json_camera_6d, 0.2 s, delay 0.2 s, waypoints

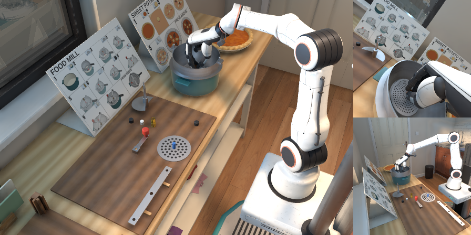R 86 -224 1502, -6 71 71, -88 -37 30, 0, tips 22 57 176, 34 77 178, 8 76 177, -14 61 80, -31 59 72. Camera 999, -1 -71 -70
{"arm": {"position": [0.086, -0.224, 1.502], "rotation": [-0.472, 0.604, -0.642, -0.880, -0.370, 0.299], "gripper": 0.000, "thumb": [0.022, 0.057, 0.176], "index": [0.034, 0.077, 0.178], "middle": [0.008, 0.076, 0.177], "ring": [-0.014, 0.061, 0.080], "little": [-0.031, 0.059, 0.072]}}

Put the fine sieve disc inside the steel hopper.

{"arm": {"position": [0.087, -0.219, 1.506], "rotation": [-0.473, 0.603, -0.643, -0.879, -0.376, 0.294], "gripper": 0.000, "thumb": [0.023, 0.066, 0.173], "index": [0.032, 0.071, 0.176], "middle": [0.008, 0.072, 0.175], "ring": [-0.015, 0.061, 0.080], "little": [-0.030, 0.059, 0.072]}}
